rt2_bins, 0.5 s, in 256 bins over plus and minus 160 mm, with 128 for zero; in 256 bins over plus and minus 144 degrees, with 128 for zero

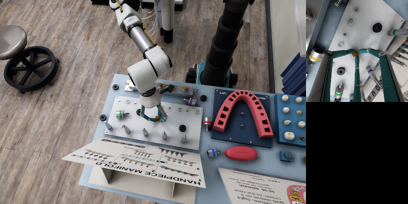R 573 -262 19, 8 16 -98, 100 -1 8, 18, tips 0 -16 200, 12 7 199, -14 9 200. Base. Camera 905 -147 868, -42 -17 -89, -22 97 -8

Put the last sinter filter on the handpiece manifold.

0 131 130 130 123 131 129 219 128 127 128 130 129 129 127 128 128 128 128 128
